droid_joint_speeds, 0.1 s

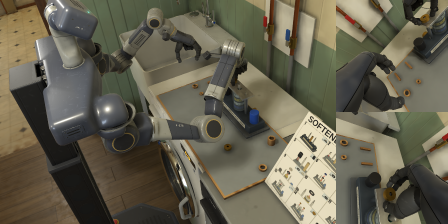R joints -1 69 -37 59 49 -81 -16, 614 50 1024, 0 -1 -100, 59 81 -1, 29, tips 14 25 124, 24 68 125, 6 69 125, -10 40 64, -21 40 58. L joints 53 63 -49 105 56 -98 13, 505 253 1065, 0 0 -100, -97 26 0, 60, tips 15 -9 124, 24 -84 125, 7 -85 126, -10 -40 66, -21 -40 59. Torso joints 589. Base. Camera 44 -940 1839, 20 74 -64, 92 -37 -15

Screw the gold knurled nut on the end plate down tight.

[-0.26, 0.53, 0.21, -1.37, 0.88, -0.46, -2.31, 0.78, 0.000, 0.000, 0.000, 0.000, 0.000, 0.000, 0.000, 0.000, 0.000, 0.000, 0.000, 0.000, 0.000, 0.000, 0.000, 0.00, 0.00, 0.00, 0.01, 0.00, 0.00, 0.00, 0.37, 0.000, 0.000, 0.000, 0.000, 0.000, 0.000, 0.000, 0.000, 0.000, 0.000, 0.000, 0.000, 0.000, 0.000, 0.000, 0.000, 0.000, 0.000, 0.00]
